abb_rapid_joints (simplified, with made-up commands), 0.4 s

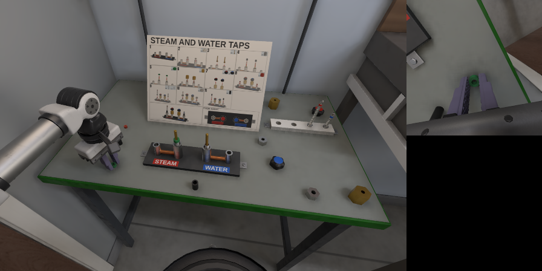R joints -101 95 87 109 84 91 99, 567 339 22, 0 0 -100, -95 31 0, 17. Torso joints 574. Base. Head 8 46. Camera 250 12 516, 69 10 -72, 15 -99 0
MoveAbsJ [-101.0,94.9,87.3,109.4,84.3,90.8,99.4], v10, fine, tool0;
g_MoveTo 16.5;
Set_torso [573.7];
Set_base [0.0,0.0,0.0];
Set_head [8.5,45.9];

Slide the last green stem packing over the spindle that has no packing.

MoveAbsJ [-98.3,100.1,80.5,112.3,77.0,94.7,91.9], v300, fine, tool0;
g_MoveTo 10.2;
Set_base [-0.1,0.0,0.0];
